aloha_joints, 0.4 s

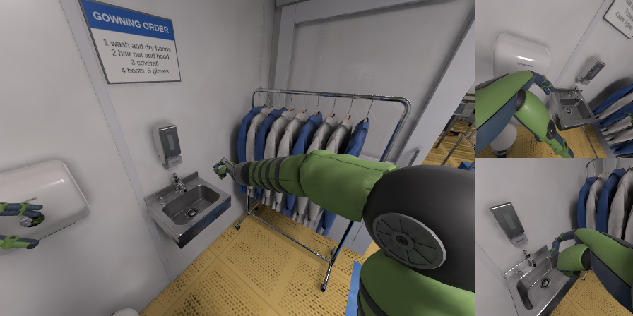R joints -72 24 -55 113 -71 -8 122, 634 44 1243, 26 68 -69, 96 -24 13, 0, tips 35 91 108, 30 119 143, 5 30 67. L joints 12 -45 -15 123 11 45 21, 334 413 1362, 52 -61 -60, -73 -68 7, 118, tips 15 27 141, 23 -110 144, 6 -110 144. Torso joints 509. Camera 61 -7 1651, 88 -8 -47, -9 -100 0
[0.209, -0.788, -0.255, 2.152, 0.193, 0.781, 0.363, 1.00, 0.015, 0.027, 0.141, 0.023, -0.110, 0.144, 0.006, -0.110, 0.144, -1.256, 0.426, -0.954, 1.967, -1.241, -0.138, 2.129, 0.00, 0.035, 0.091, 0.108, 0.030, 0.119, 0.143, 0.005, 0.030, 0.067, 0.509]

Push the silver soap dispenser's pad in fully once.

[0.209, -0.787, -0.256, 2.152, 0.193, 0.781, 0.363, 1.00, 0.015, 0.027, 0.141, 0.023, -0.110, 0.144, 0.006, -0.110, 0.144, -1.349, 0.752, -1.152, 1.919, -0.806, -0.374, 1.839, 0.00, 0.035, 0.091, 0.108, 0.030, 0.119, 0.143, 0.005, 0.029, 0.068, 0.509]
